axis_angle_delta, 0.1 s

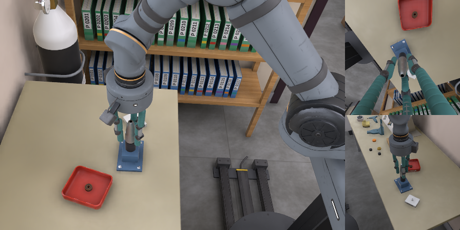R 552 -141 98, 0 0 -100, 96 29 -1, 36. Camera 511 371 781, -7 -65 -76, -100 0 10

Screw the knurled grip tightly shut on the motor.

position: 0.0 0.0 0.0; rotation: 0.01 -0.01 1.00 27.0
